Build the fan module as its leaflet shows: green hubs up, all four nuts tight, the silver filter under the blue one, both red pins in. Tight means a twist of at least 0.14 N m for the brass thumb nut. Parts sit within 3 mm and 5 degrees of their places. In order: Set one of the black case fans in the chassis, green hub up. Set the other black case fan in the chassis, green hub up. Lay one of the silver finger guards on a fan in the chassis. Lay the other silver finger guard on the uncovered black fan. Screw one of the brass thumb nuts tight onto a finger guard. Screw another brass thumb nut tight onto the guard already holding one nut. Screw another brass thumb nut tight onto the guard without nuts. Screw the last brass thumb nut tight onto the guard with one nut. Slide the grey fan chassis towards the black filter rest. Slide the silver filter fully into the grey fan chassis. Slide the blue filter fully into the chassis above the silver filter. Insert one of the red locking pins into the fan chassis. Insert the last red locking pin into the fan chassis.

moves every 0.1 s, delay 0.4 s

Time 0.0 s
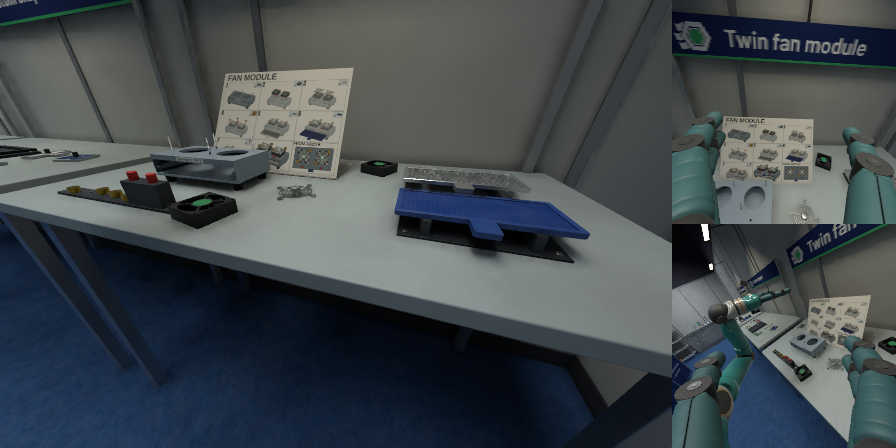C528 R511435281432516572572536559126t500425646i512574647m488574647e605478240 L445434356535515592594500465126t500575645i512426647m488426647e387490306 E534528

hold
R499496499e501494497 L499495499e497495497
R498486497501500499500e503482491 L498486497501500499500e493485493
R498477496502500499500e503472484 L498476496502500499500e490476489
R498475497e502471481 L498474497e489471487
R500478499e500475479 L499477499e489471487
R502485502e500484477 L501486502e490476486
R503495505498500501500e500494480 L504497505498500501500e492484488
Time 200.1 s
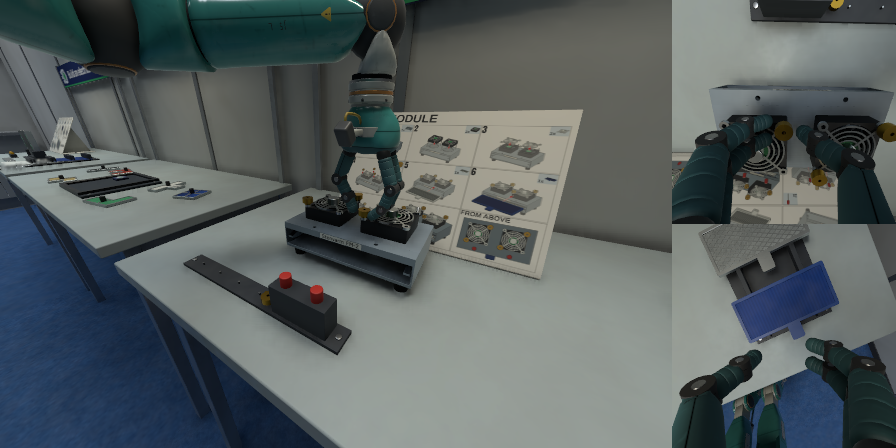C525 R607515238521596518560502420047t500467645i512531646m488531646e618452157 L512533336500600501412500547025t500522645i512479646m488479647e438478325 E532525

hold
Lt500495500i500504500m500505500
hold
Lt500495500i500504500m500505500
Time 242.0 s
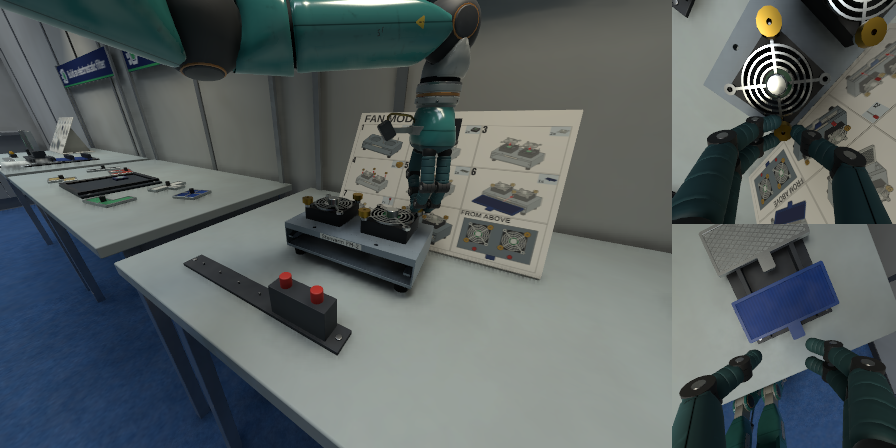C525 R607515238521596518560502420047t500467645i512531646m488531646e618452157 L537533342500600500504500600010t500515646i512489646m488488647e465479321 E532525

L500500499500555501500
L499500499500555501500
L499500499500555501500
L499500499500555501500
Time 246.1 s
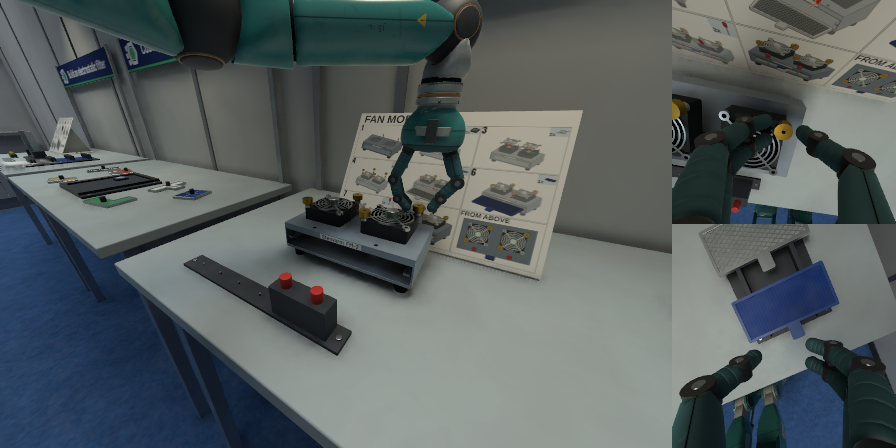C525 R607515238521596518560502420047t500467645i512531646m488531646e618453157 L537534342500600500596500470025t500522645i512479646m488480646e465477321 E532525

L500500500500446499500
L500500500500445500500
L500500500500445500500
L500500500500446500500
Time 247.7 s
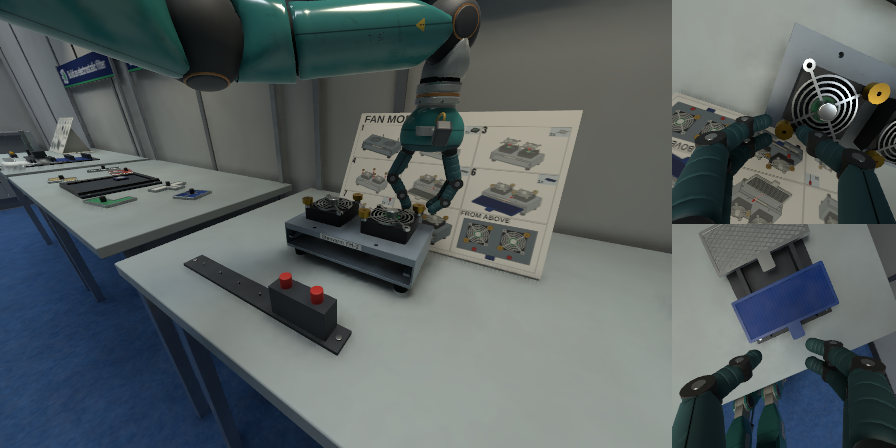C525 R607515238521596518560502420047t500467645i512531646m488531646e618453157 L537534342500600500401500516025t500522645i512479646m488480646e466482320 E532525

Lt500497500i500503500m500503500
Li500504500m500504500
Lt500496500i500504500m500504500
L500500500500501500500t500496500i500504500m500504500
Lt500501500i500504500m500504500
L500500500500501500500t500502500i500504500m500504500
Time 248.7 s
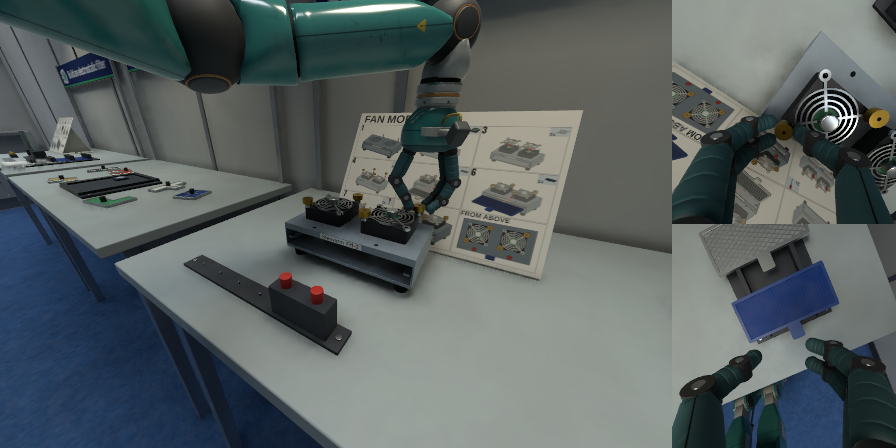C525 R607515238521596518560502420047t500467645i512531646m488531646e618453157 L537534342500600500400500498017t500518645i512484646m488485646e466482320 E532525

L499500500500532500500t500496499i500503499m500504499
L499500500500547500500t500488496i500508496m500511496
L500500501500553501500t500486495i500510495m500513495
L500499500500554501500t500486494i500511494m500512494
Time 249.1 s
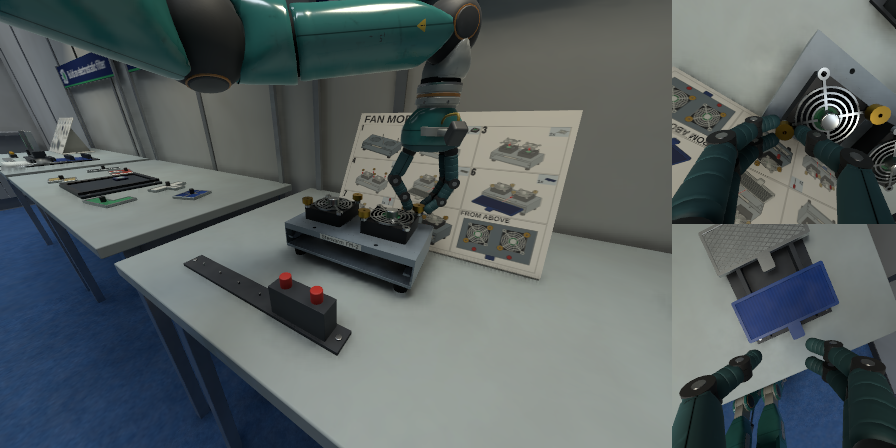C525 R607515238521596518560502420047t500467645i512531646m488531646e618453157 L537534342500600500400500508016t500520645i512488647m488487647e466482320 E532525

L500499500500555500500i500511495m500512495
L500499500500555500500
L500499500500555500500
L500499500500555500500e500500501
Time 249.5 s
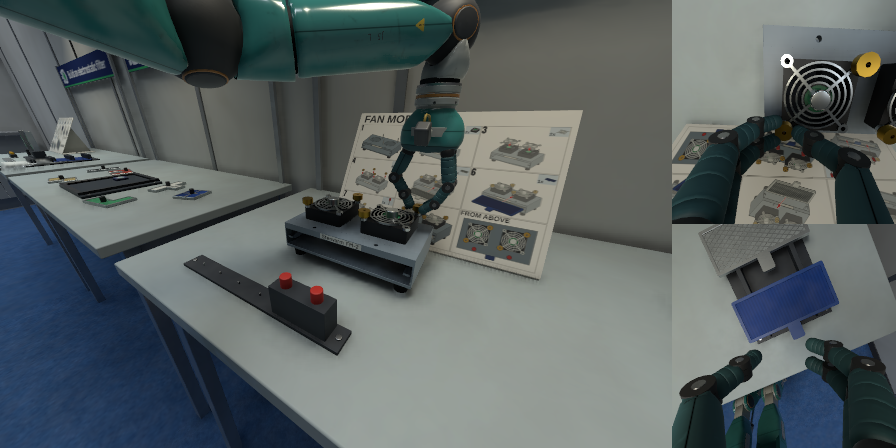C525 R607515238521596518560502420047t500467645i512531646m488531646e618453157 L537534342500600500422500562010t500516644i512490646m488490646e466481320 E532525

L500499500500555500500
L500499500500555501500
L500499500501555501500
L501499500501555500500
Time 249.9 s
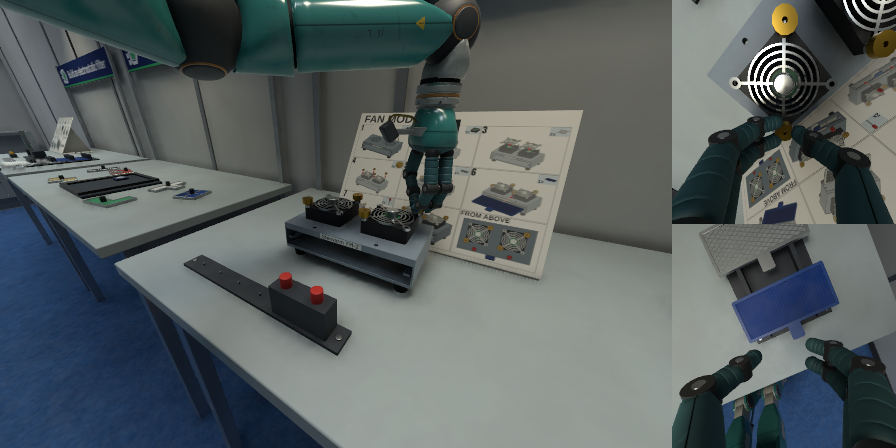C525 R607515238521596518560502420047t500467645i512531646m488531646e618453157 L537534342500600500503500600009t500516644i512490646m488490646e465479321 E532525

L500499500500554500500
L500499500500555500500
L501499500500555500500
L501499500500555501500
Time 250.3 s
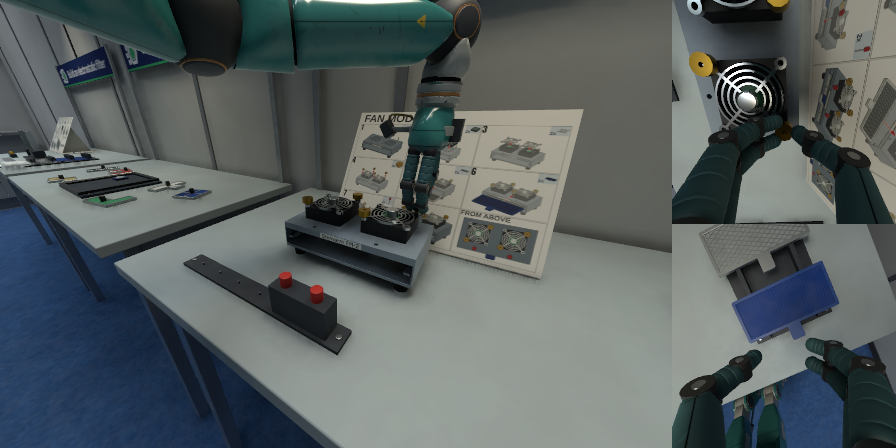C525 R607514238521596518560502420047t500467645i512531646m488531646e618452157 L537533342500600500576500566009t500516644i512490646m488490646e465478321 E532525

L500499500500555501500
L500499500500555500500
L500499500500555500500
L500499500500553500500
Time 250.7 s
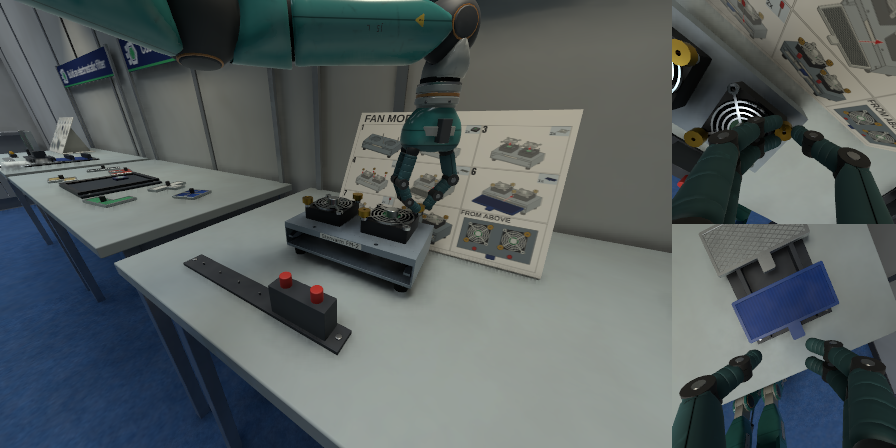C525 R607514238521596518560502420047t500467645i512531646m488531646e618452157 L537533342500600500600500499009t500516644i512490646m488490646e465477321 E532525

L500499500500543500500
L500499500500533500500t500486494
L500499500500529500500t500483492i500513494m500513494
L500499500500528500500t500481491i500515493m500515493
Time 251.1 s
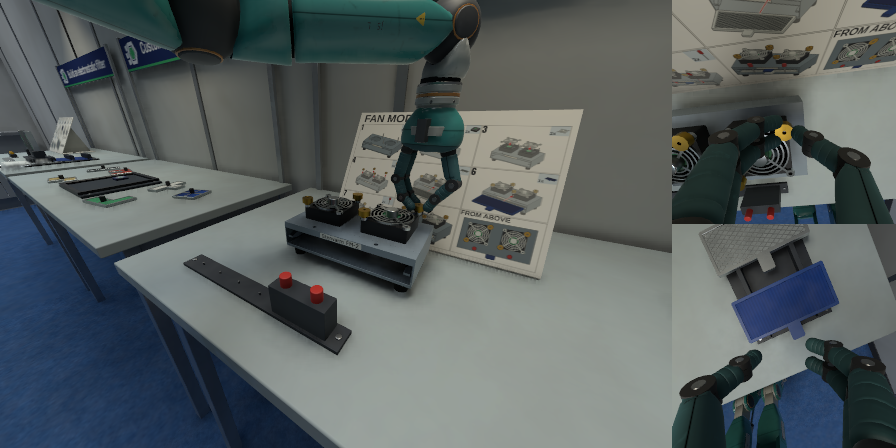C525 R607514238521596518560502420047t500467645i512531646m488531646e618452157 L537533342500600500560500420009t500516644i512490646m488490646e465475321 E532525

L500499500500528500500t500480491m500516493
L500499500500528501500
L500499500500528501500
L500499500500528500500
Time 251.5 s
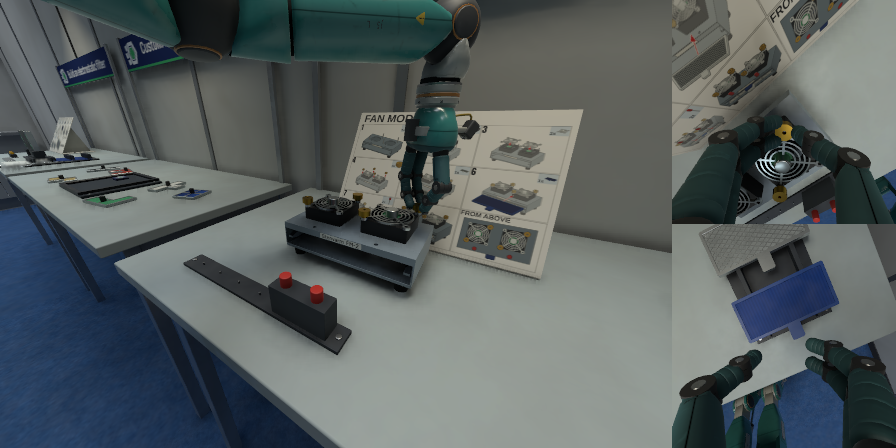C525 R607514238521596518560502420047t500467645i512531646m488531646e618452157 L537534342500600500513500401009t500516644i512490646m488491646e465475321 E532525

L500499500500528500500
L500499500500528500500
L500499500500528500500
L500499500500527500500
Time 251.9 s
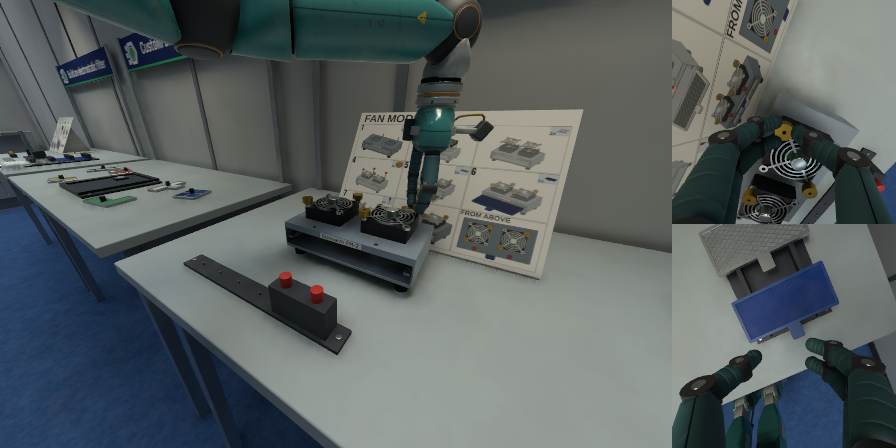C525 R607514238521596518560502420047t500467645i512531646m488531646e618452157 L537534342500600500477500403008t500516644i512490646m488491646e465474321 E532525

L500499500500521500500
L500499500500514500500
L500500500500499500500
hold
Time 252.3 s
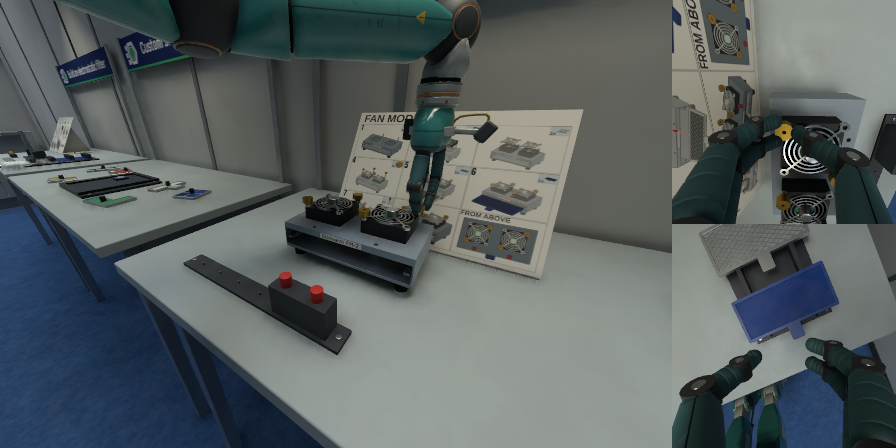C525 R607514238521596518560502420047t500467645i512531646m488531646e618452157 L537534342500600500439500420008t500516644i512490646m488491646e465474322 E532525

hold
hold
hold
Lt500482491i500515493m500513493
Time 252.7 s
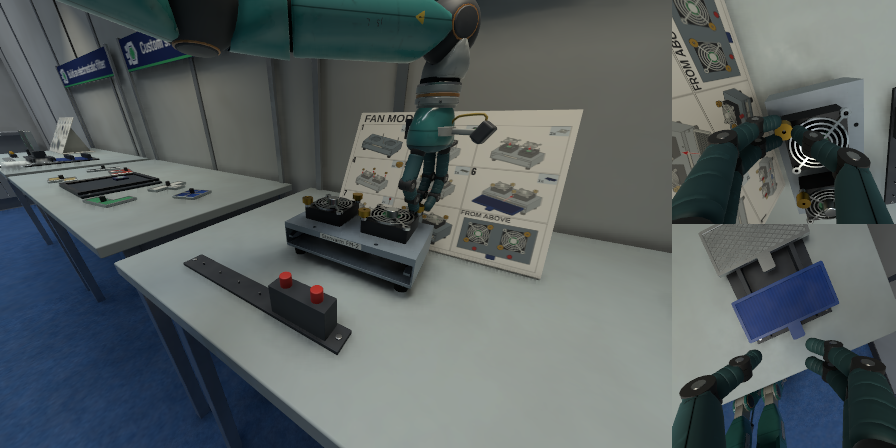C525 R607514238521596518560502420047t500467645i512531646m488531646e618452157 L537534342500600500428500431009t500516644i512489646m488491646e465474322 E532525

Lt500492496i500507497m500506497
Lt500501500i500499500m500499500
Lt500502500i500498500m500498500
Lt500502500i500497500m500497500
Lt500503500i500497500m500496500
Lt500510500i500487500m500485500
Lt500519501i500480500m500474500
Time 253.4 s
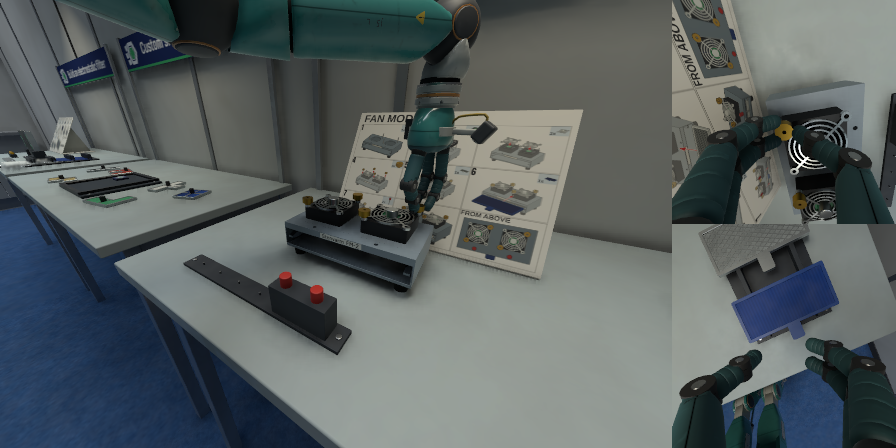C525 R607515238521596518560502420047t500467645i512531646m488531646e618452157 L537534342500600500428500430012t500518644i512488646m488490646e465474322 E532525

Lt500525501i500474500m500470500
Lt500527501i500473500m500472500
Lt500524500i500473500m500475500
hold
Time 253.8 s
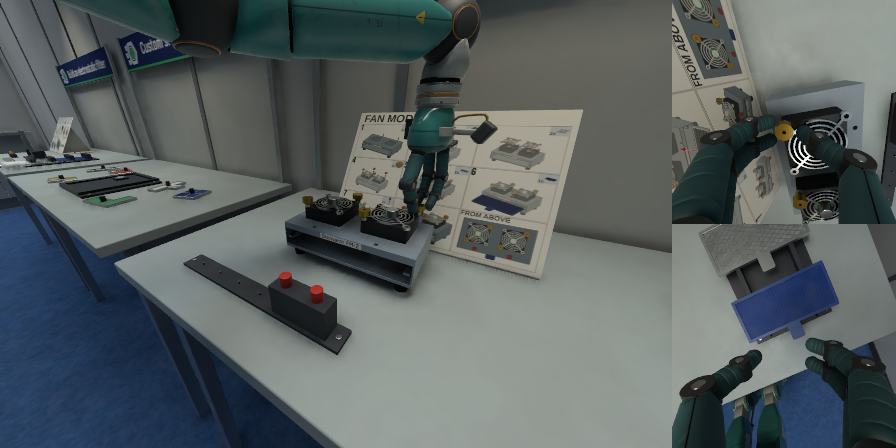C525 R607515238521596518560502420047t500467645i512531646m488531646e618452157 L537534342500600500428500431027t500525644i512480646m488481646e465474322 E532525

Lt500507500
hold
hold
hold
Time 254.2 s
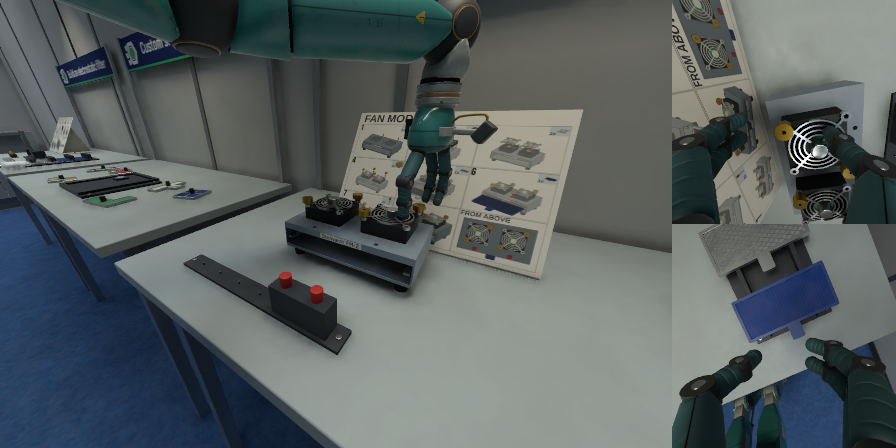C525 R607515238521596518560502420047t500467645i512531646m488531646e618452157 L537534342500600500428500431091t500556646i512448647m488447647e465474322 E532525

hold
hold
L500499500
L498493500
L496485501
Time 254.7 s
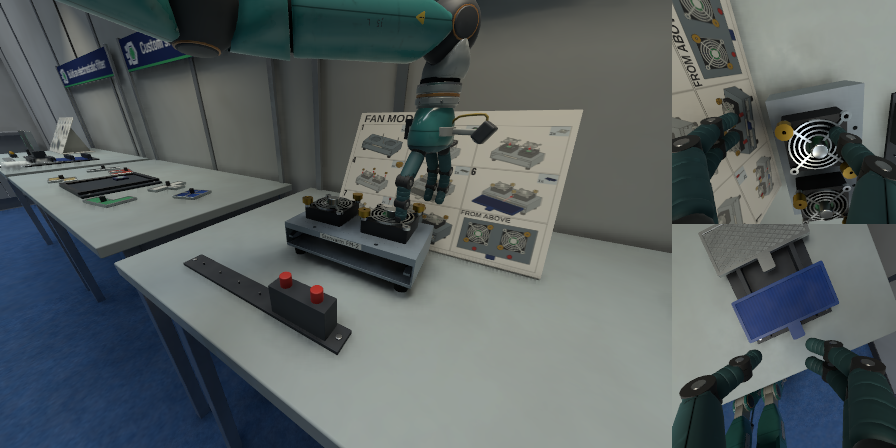C525 R607514238521596518560502420047t500467645i512531646m488531646e618452157 L537534342500600500428500431100t500560646i512442647m488442646e465474322 E532525

L489483504502492498500
L480488506504481496500
L474492508506471493500
L474494508507465491500
L475494507506461489500
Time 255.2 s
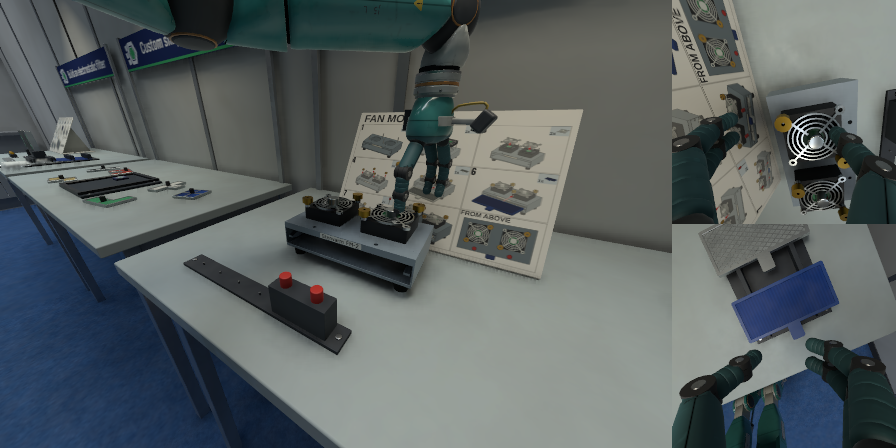C525 R607514238521596518560502420047t500467645i512531646m488531646e618452157 L536529342501600501429501430100t500560646i512442647m488442646e464472322 E532525

L476496506504459487500
L476497507502459487500
L477498507501459487500
L476499508499458487500
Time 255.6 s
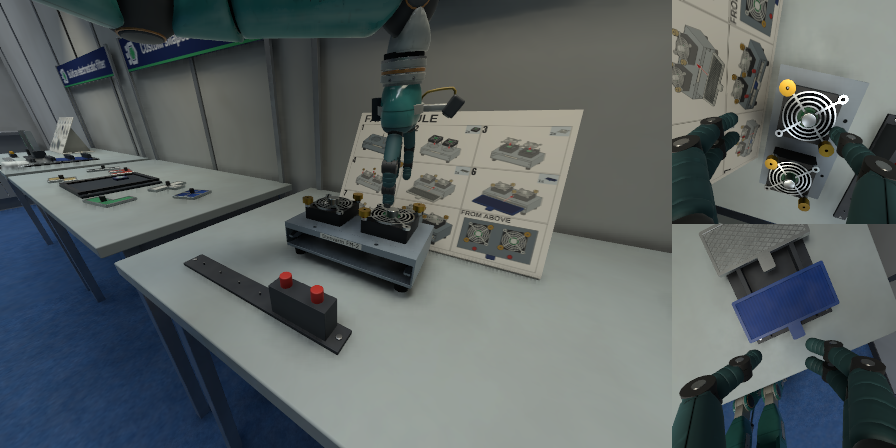C525 R607514238521596518560502420047t500467645i512531646m488531646e618452157 L524525346510598514476516404100t500560646i512442647m488442646e444470325 E532525

L474500508497458486500
L472502509496460487500
L470505510495462488500
L475508509496473491500
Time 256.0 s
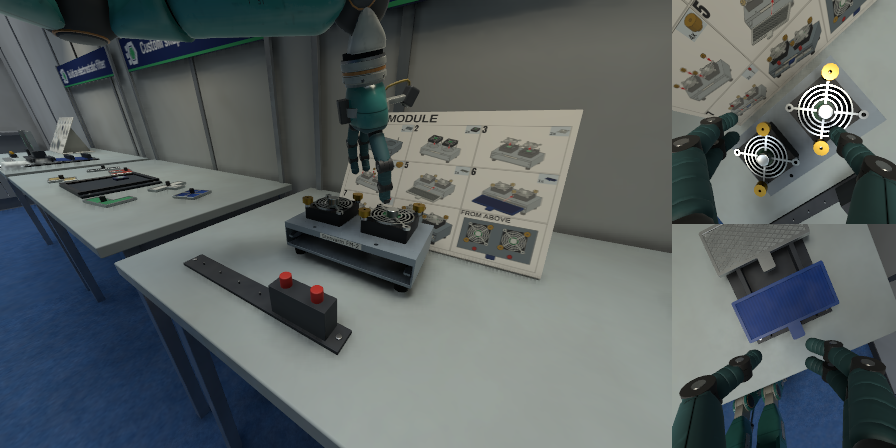C525 R607514238521596518560502420047t500467645i512531646m488531646e618452157 L515525349516596524532518407100t500560646i512442647m488442646e433470325 E532525

L483512506498487496500
L492510503
L497505501500499500500
L499502500
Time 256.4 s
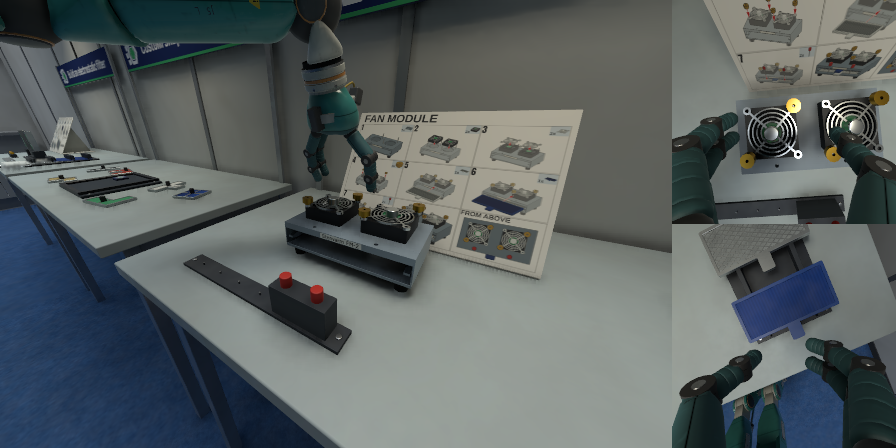C525 R607514238521596518560502420047t500467645i512531646m488531646e618452157 L501526354519594529582501442100t500560646i512442647m488442646e417472321 E532525

hold
hold
L499508499500499500500
L498516499
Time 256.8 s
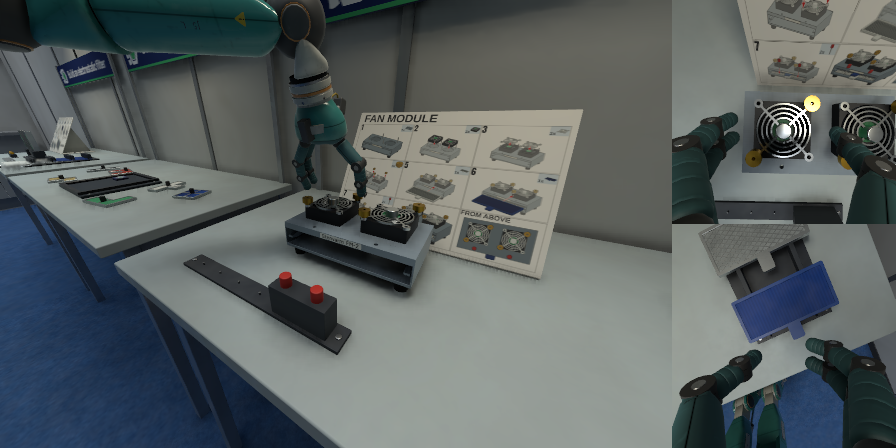C525 R607514238521596518560502420047t500467645i512531646m488531646e618452157 L499529354519594529584500446100t500560646i512442647m488442646e415473321 E532525

L499518499
L500515499
L500513500
L500512500
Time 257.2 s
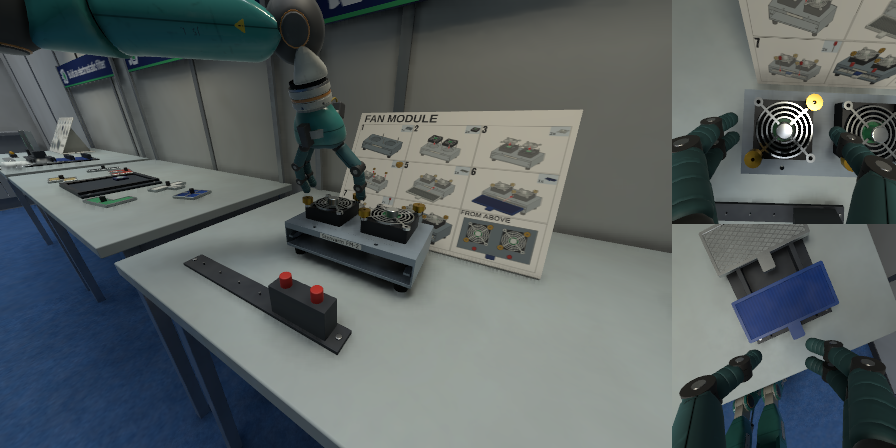C525 R607515238521596518560502420047t500467645i512531646m488531646e618452157 L499532354518594529585500447100t500560646i512442647m488442646e415474321 E532525

hold
L500502500
hold
hold
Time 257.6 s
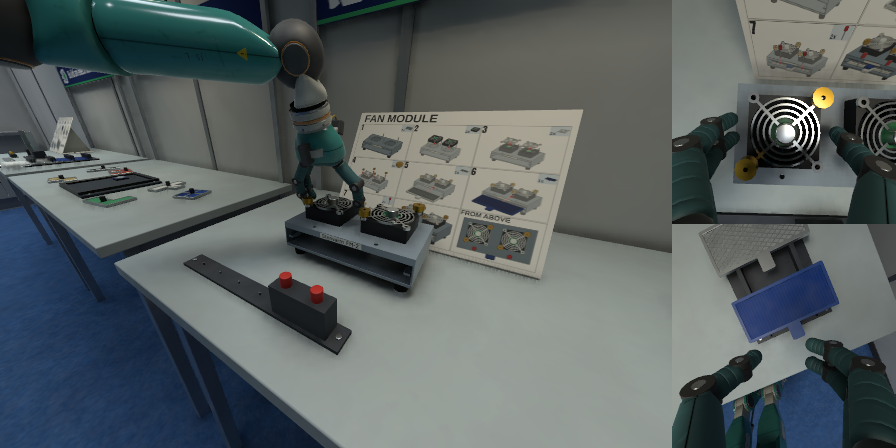C525 R607514238521596518560502420047t500467645i512531646m488531646e618452157 L498538354518594529585500447100t500560646i512442647m488442646e415477320 E532525

Lt500495500i500504500m500505500
Lt500494500i500505500m500506500
Li500505500
Li500505500m500506500
Li500505500m500506500
Lt500498500i500505500m500506500
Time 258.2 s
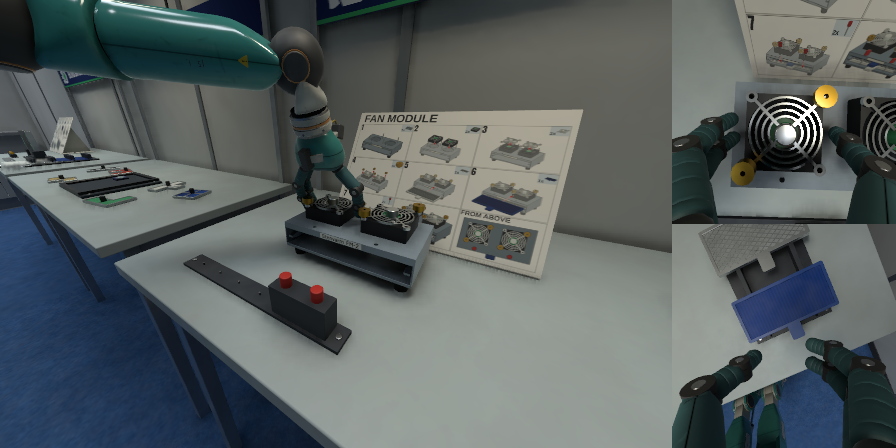C525 R607514238521596518560502420047t500467645i512531646m488531646e618452157 L498539354518594529585500447094t500556646i512445647m488446646e415478320 E532525

Lt500497499i500505500m500506500
Lt500496499i500505500m500506500
Lt500496500i500505500m500501500
Lt500496500i500505500
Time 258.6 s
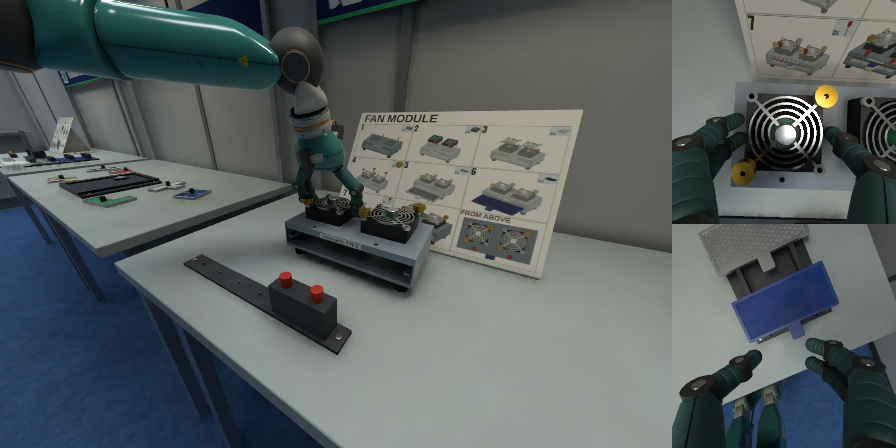C525 R607514238521596518560502420047t500467645i512531646m488531646e618452157 L498539354518594529585500447085t500554646i512450646m488452646e415478320 E532525

Lt500496500i500500501
Lt500500501i500501500m500501500
Lt500490500i500510500m500510500
Lt500479498i500519498m500519499
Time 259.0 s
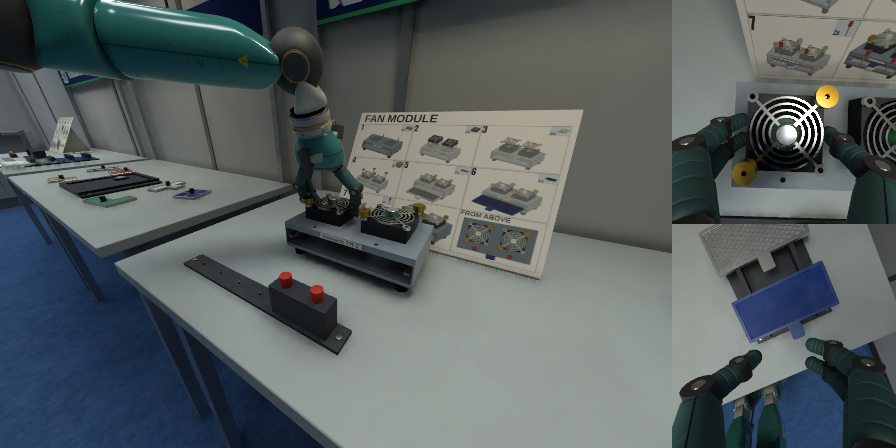C525 R607514238521596518560502420047t500467645i512531646m488531646e618452157 L498539354518594529585500447078t500550645i512454646m488454646e415478320 E532525

Lt500471495i500524497m500524497
L504500497
L508500495t500471495i500525497m500525497
L513500492i500526496
L516500489t500474496i500528496m500528496
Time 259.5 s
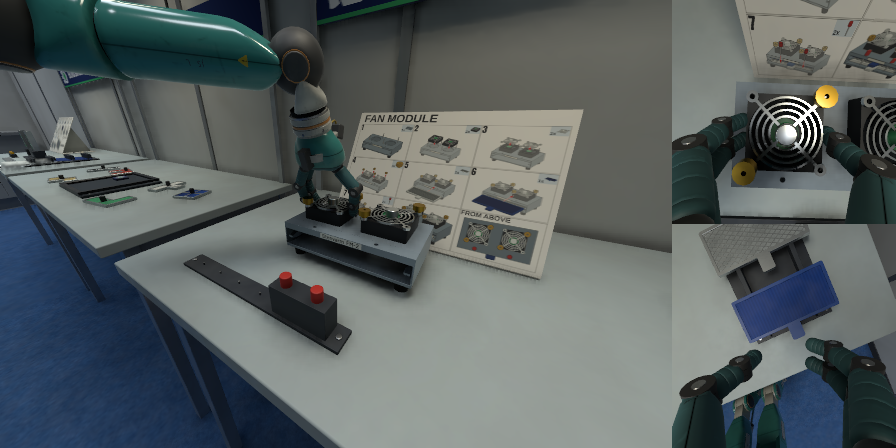C525 R607514238521596518560502420047t500467645i512531646m488531646e618452157 L498539354518594529585500447074t500547646i512455647m488455647e415478320 E532525

L520500487
L523500486t500477496i500532495m500531495
L524500485
L524500485
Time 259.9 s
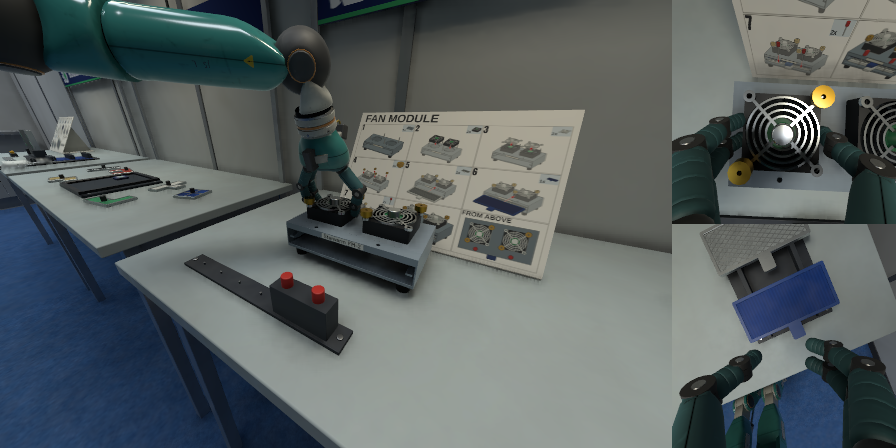C525 R607514238521596518560502420047t500467645i512531646m488531646e618452157 L500539353517594530585501447074t500543645i512452647m488452647e417478321 E532525

L524500484
L524500484
L526500484
L526500483
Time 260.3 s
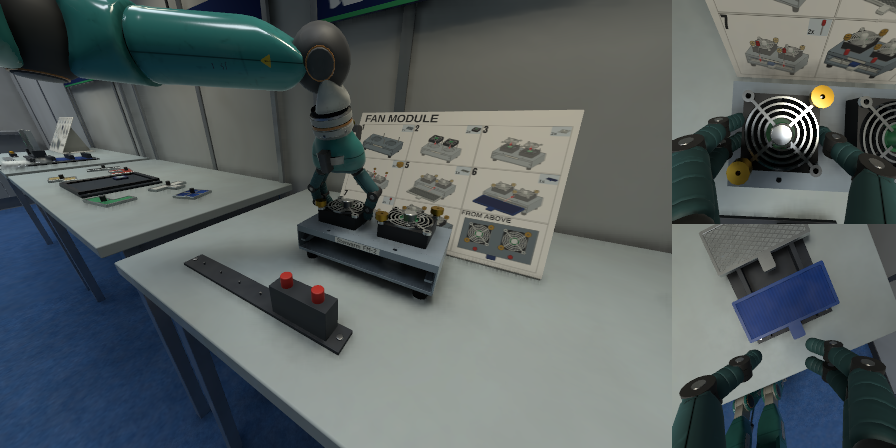C525 R607514238521596518560502420047t500467645i512531646m488531646e618452157 L507539349517594530585501447074t500542645i512452647m488452646e422480322 E532525

L526500483
L526500483
L526500483
L526500483
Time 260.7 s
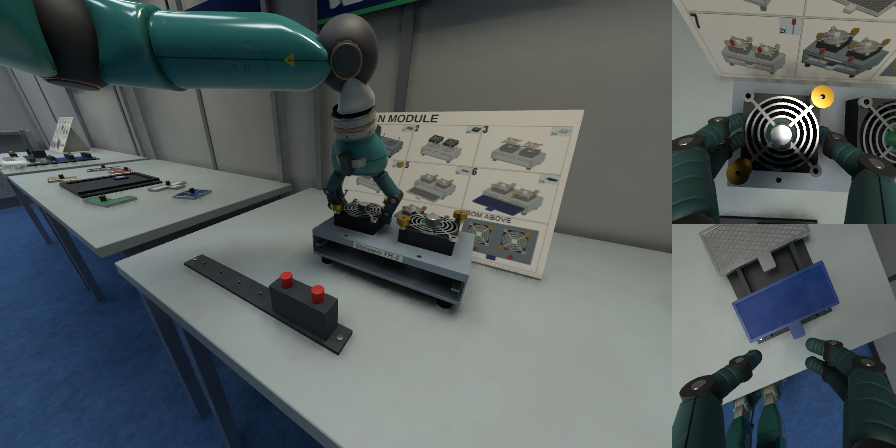C525 R607514238521596518560502420047t500467645i512531646m488531646e618452157 L515539345517594530585501447074t500542645i512452647m488452646e429481323 E532525

L526500483
L525500483
L524500483
L524500484
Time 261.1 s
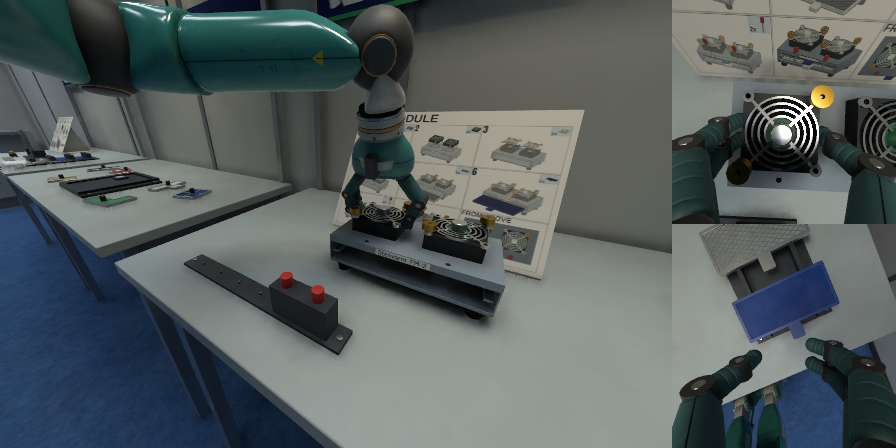C525 R607514238521596518560502420047t500467645i512531646m488531646e618452157 L523539340517594530585501447074t500542645i512451646m488451646e437483324 E532525

L523500485
L522500486
L520500486
L519500486
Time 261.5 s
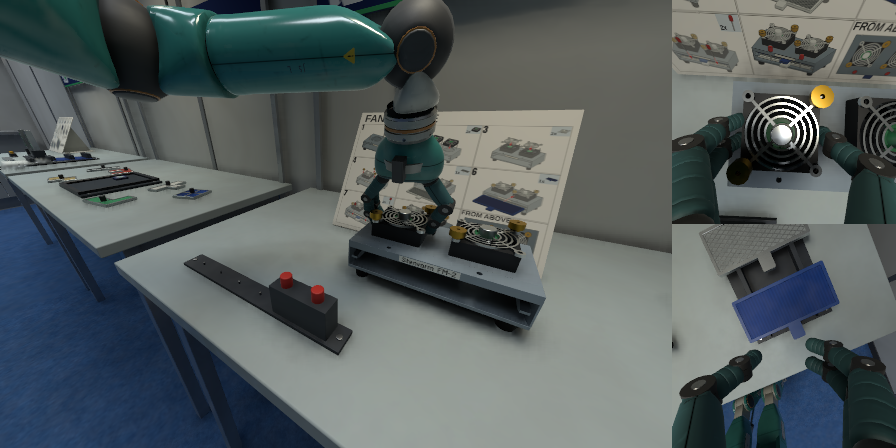C525 R607514238521596518560502420047t500467645i512531646m488531646e618452157 L530539335517594530585501447074t500542645i512451646m488452646e445484323 E532525

L517500488
L515500489
L511500492
L506500496499500499500
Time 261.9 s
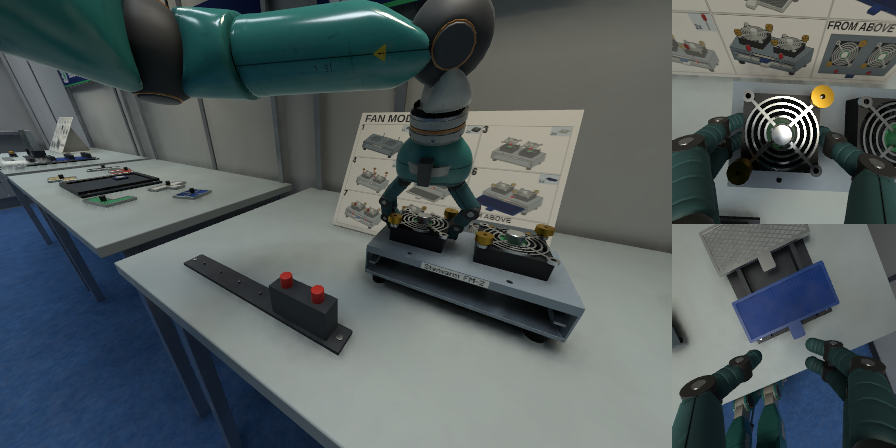C525 R607514238521596518560502420047t500467645i512531646m488531646e618452157 L537539331517594530585502447074t500542645i512451646m488451646e453485323 E532525

hold
L504500497i500530496m500530496
hold
hold
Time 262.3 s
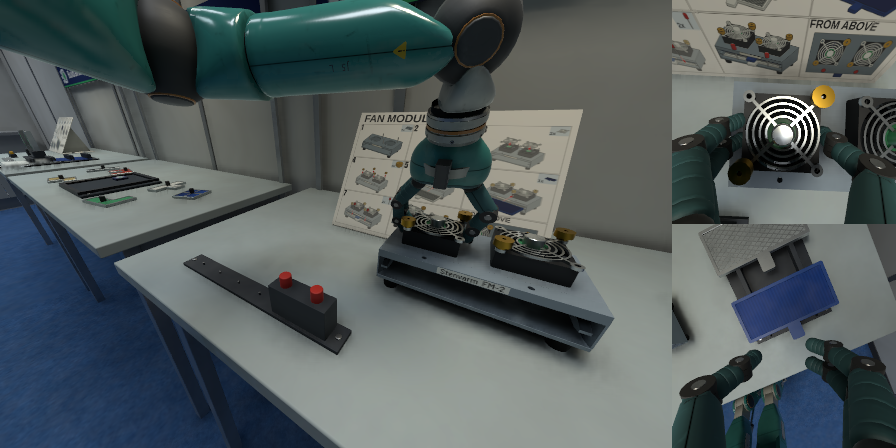C525 R607514238521596518560502420047t500467645i512531646m488531646e618452157 L540539329518594529585501447074t500543645i512453646m488453646e456485322 E532525

hold
hold
hold
Lt500474495i500528496m500528496
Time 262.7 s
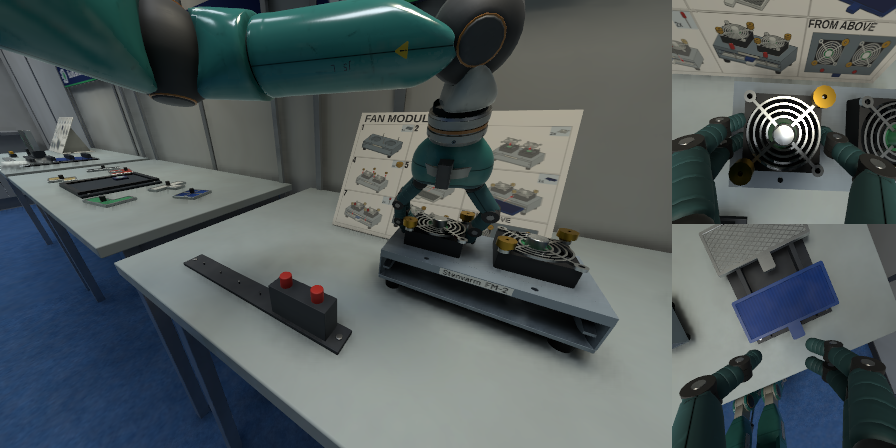C525 R607514238521596518560502420047t500467645i512531646m488531646e618452157 L541539328518594529585500447074t500544645i512453646m488453646e456486322 E532525

hold
hold
E493500
E473500
E443500
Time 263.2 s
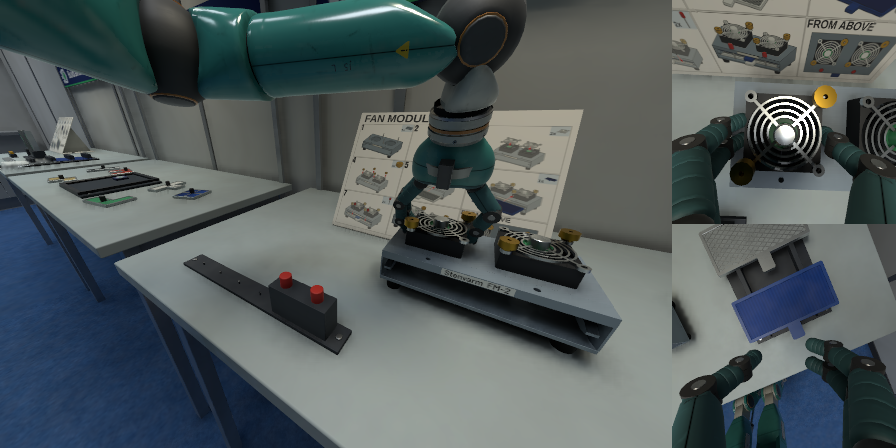C525 R607514238521596518560502420047t500467645i512531646m488531646e618452157 L541539328518594529585500447074t500545645i512454646m488454646e456486322 E532525

E411500
E382500
E362500
E352500
Lt500472495i500526496m500526496 E352500
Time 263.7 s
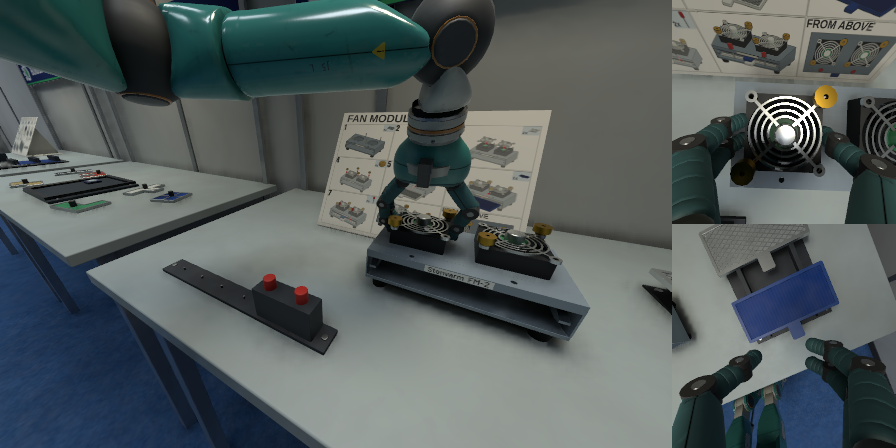C525 R606514245520596519564502424047t500467645i512531646m488531646e622452164 L535539330516594530588500452074t500545645i512454646m488455646e451486319 E526525

E364500
E387500
E418500
E452500
